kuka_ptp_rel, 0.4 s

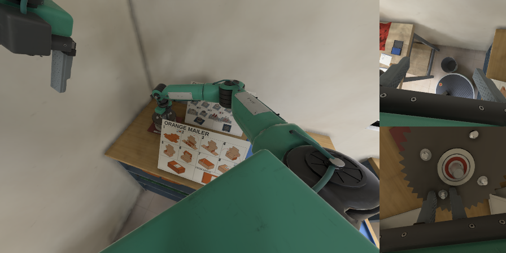R joints 77 27 -93 66 -98 77 9, 718 -200 109, 0 -1 -100, 52 -86 1, 23. L joints 151 15 -105 106 133 -115 -66, 379 100 619, 10 59 -80, 64 -66 -40, 110. Torso joints 807. Base. Head -30 49. Camera 124 -40 715, 57 -33 -75, -50 -87 0

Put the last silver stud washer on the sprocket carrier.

R: PTP_REL {A1 2.39, A2 5.96, A3 0.69, A4 9.08, A5 0.59, A6 2.71, A7 3.21}
L: PTP_REL {A1 0.07, A2 -0.08, A3 0.05, A4 0.01, A5 0.10, A6 -0.01, A7 0.08}
